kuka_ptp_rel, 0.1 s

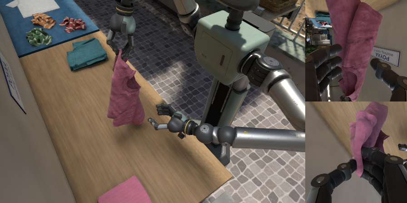R joints 154 8 -128 72 -74 54 -7, 585 -92 1387, 31 6 -95, -86 44 -25, 0, tips 0 -5 142, 23 11 147, 0 11 146, -23 11 147. L joints 100 71 -114 124 -2 14 -12, 534 91 1141, 38 -89 -24, 93 37 6, 49, tips 0 34 145, 23 -33 146, 0 -33 146, -23 -33 146. Torso joints 760. Base. Camera 842 546 1898, -34 -54 -77, -84 55 -1

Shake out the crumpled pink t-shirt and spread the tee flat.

R: PTP_REL {A1 -0.41, A2 0.78, A3 1.11, A4 0.29, A5 -0.29, A6 -0.97, A7 2.65}
L: PTP_REL {A1 -1.20, A2 0.10, A3 -0.17, A4 1.67, A5 1.67, A6 -3.44, A7 -0.20}
L: GRIP(50.2)
